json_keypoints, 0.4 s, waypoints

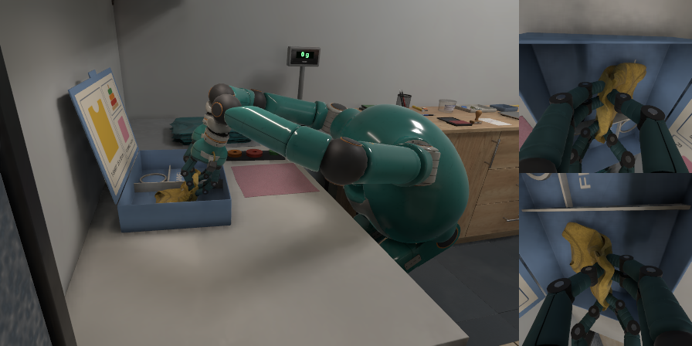R 668 12 845, 34 14 -93, -94 6 -34, 0, tips 0 -8 145, 12 8 147, -12 9 147. L 678 97 845, 33 -18 -93, 94 -7 34, 0, tips 0 10 145, 12 -8 147, -12 -8 146. Base. Camera 732 903 1243, -25 -88 -40, -97 26 4
{"right": {"points": [627.1, -4.8, 956.1, 677.7, 11.7, 848.1, 658.9, 12.9, 841.3], "thumb": [0.0, -7.9, 144.6], "index": [11.5, 8.3, 146.6], "middle": [-11.5, 8.7, 146.6]}, "left": {"points": [638.6, 118.3, 956.9, 687.0, 96.4, 848.8, 668.2, 97.7, 842.0], "thumb": [0.0, 9.5, 145.1], "index": [11.5, -7.7, 146.8], "middle": [-11.5, -7.5, 146.1]}, "base": [0.0, 0.0, 0.000]}

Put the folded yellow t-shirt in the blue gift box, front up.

{"right": {"points": [628.9, -4.3, 948.2, 672.8, 12.5, 837.3, 653.1, 13.7, 831.6], "thumb": [0.0, 22.9, 125.2], "index": [11.5, -18.2, 132.7], "middle": [-11.5, -16.5, 132.6]}, "left": {"points": [640.4, 118.0, 949.6, 681.6, 96.8, 838.4, 662.4, 98.0, 832.9], "thumb": [0.0, -21.5, 125.1], "index": [11.5, 18.1, 132.5], "middle": [-11.5, 17.0, 132.7]}, "base": [-0.1, 0.2, 0.000]}
